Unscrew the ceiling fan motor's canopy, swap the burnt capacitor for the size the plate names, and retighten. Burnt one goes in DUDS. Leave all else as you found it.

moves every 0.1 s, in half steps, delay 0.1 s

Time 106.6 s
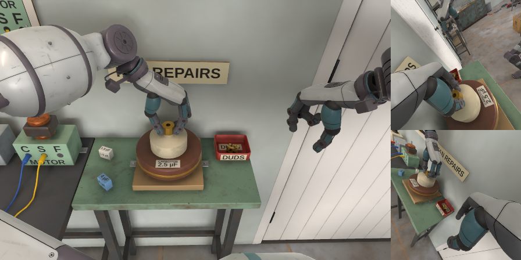C541 R569605369500600500449500586035t521520654i521596655m509554592e697574352 L486619391500600501401500485020t530464653i534423654m508424653e404556293

hold
Lt487466486
hold
L500500500500500500500
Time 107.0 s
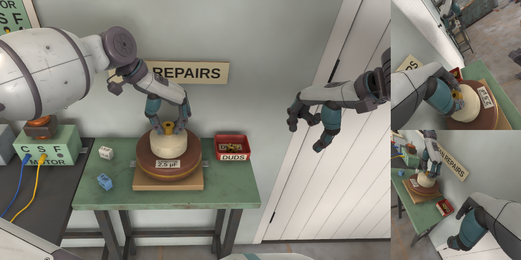C541 R569605369500600500449500586035t521520654i521596655m509554592e697574352 L486619391500600502402500479020t528464653i534423654m509423654e404556292

Lt485466486
hold
hold
L500500500500500500500t484466485i498516494
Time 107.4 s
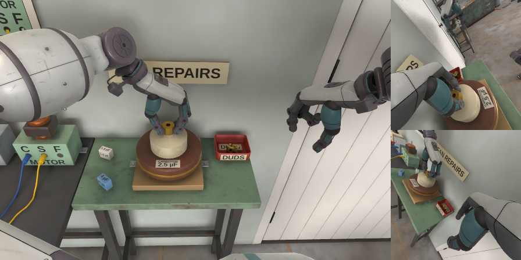C541 R569605369500600500449500586035t521520654i521596655m509554592e697574352 L486619391500600502403500477021t527464653i534423654m509423654e403556291

hold
hold
hold
L500502503496500501500t494474491i498512496m500510496
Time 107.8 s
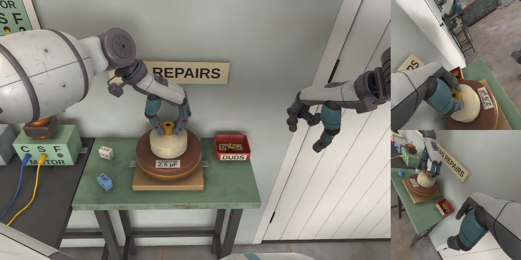C541 R569605369500600500449500586035t521520654i521596655m509554592e697574352 L486619390500600503403501476020t527464653i535423654m509422654e403557291

L500502506494496500500t495491498i499504499m500504499
L500502506494492500500t499500500i500499500m500500501
L499502504497488500500t499500500m500499500
L497504503500488500500t499500500i500499500
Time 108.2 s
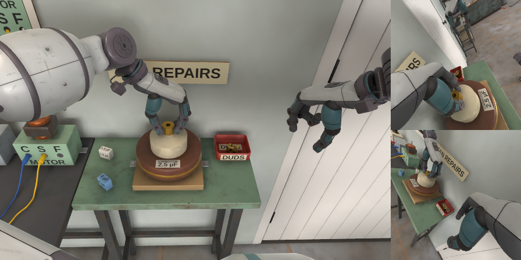C541 R569605369500600500449500586035t521520654i521596655m509554592e697574352 L486619391500600499404500470024t528466653i535422654m509421654e404556291

L499500501500490500500i500499500m500499500
L499484501t499502499i500497500m500497500
L499462501500498500500t497505499i499492500m500493500
L492436494500494500500t495510500i499488500m500489500
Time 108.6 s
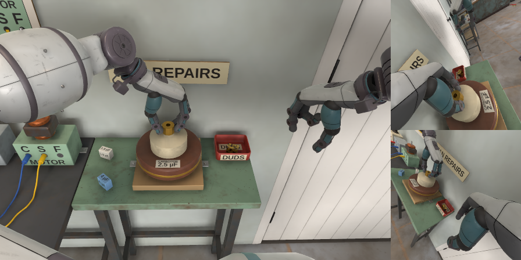C541 R569605369500600500449500586035t521520654i521596655m509554592e697574352 L486615391500600499406500465031t526469653i535418654m509417654e403555289

L480422486500486500500t496510500i499488500m500489500
L454434467500478500500t497510500i500489500m500490500
L430456451500472500500t499507500i500493500m500493500
L419472443500470500500t499504500
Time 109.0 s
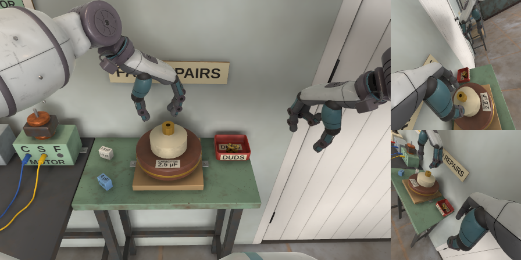C541 R569605369499600500449500586035t521520654i521596655m509554592e697574352 L477602385500600500413500451057t522481653i534403654m509404654e399560277

L416476443499470501500
L420478444499472501500
L427480448499476501500
L441486457499484501500
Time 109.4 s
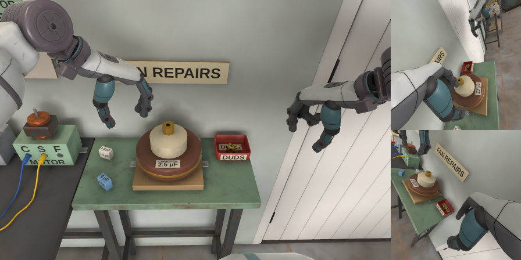C541 R569605369500600500449500586035t521520654i521596655m509554592e697574352 L459597372501600500425501434059t522482653i534402654m509402654e395580261

L458490471
L478494486497498503500
hold
hold
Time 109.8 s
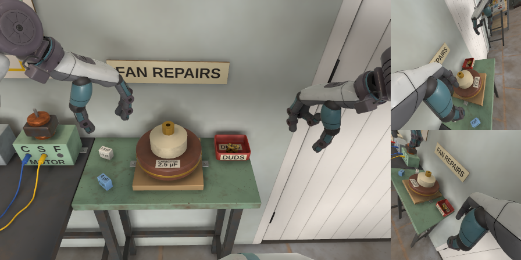C541 R569605369500600500449500586035t521520654i521596655m509554592e697574352 L453595368500600500427500431059t522482653i534402654m509402654e395586258

hold
hold
hold
hold
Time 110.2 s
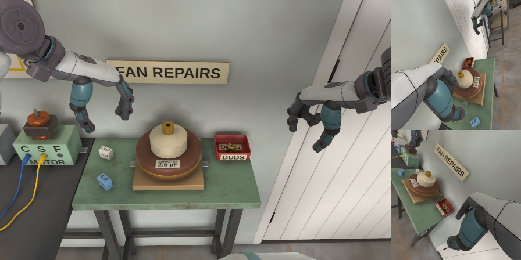C541 R569605369500600500449500586035t521520654i521596655m509554592e697574352 L453595368500600499427499431059t522482653i534402654m509402654e395586258

hold
hold
hold
hold
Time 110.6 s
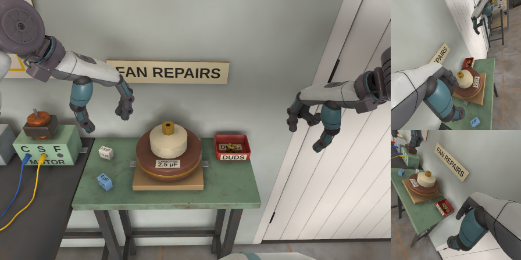C541 R569605369500600500449500586035t521520654i521596655m509554592e697574352 L453595368500600499427499431059t522482653i534402654m509402654e395586258

hold
hold
hold
hold
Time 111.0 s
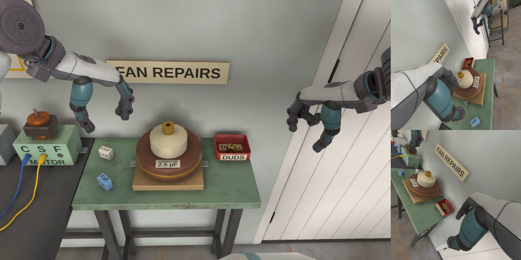C541 R569605369500600500449500586035t521520654i521596655m509554592e697574352 L453595368500600499427499431059t522482653i534402654m509402654e395586258

done
